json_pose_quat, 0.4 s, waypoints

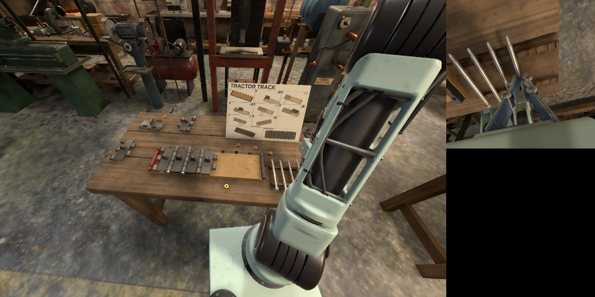R 307 -253 47, -20 3 -98, -16 -99 0, 8. Base. Camera -2 128 641, 64 -5 -77, -8 -100 0
{"arm": {"position": [0.307, -0.253, 0.047], "rotation": [0.007, -0.992, 0.079, 0.101], "gripper": 0.008}, "base": [0.000, 0.000, 0.000]}

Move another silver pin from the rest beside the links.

{"arm": {"position": [0.299, -0.182, 0.077], "rotation": [0.008, -0.992, 0.078, 0.100], "gripper": 0.000}}
